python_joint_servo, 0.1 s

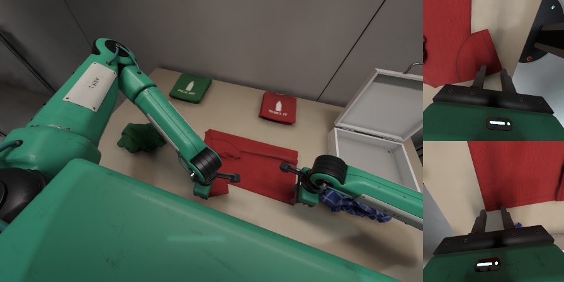R joints 58 52 -88 128 -120 84 -14, 400 -202 847, 1 0 -100, 100 0 1, 34. L joints 87 28 -126 136 -121 67 26, 310 111 848, 1 0 -100, -100 -1 -1, 34. Torso joints 681. Base. Head 20 55. Camera 122 24 1461, 54 20 -82, 34 -94 0
right.servo_j([1.019, 0.912, -1.531, 2.227, -2.092, 1.465, -0.236])
right.gripper.move(0.034)
left.servo_j([1.521, 0.492, -2.201, 2.367, -2.113, 1.168, 0.447])
left.gripper.move(0.034)
torso.move(0.681)
base.move(0.000, 0.000, 0.000)
head.move(0.349, 0.961)

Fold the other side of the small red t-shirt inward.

right.servo_j([0.993, 0.907, -1.544, 2.206, -2.125, 1.441, -0.240])
right.gripper.move(0.033)
left.servo_j([1.485, 0.488, -2.221, 2.343, -2.156, 1.160, 0.442])
left.gripper.move(0.033)
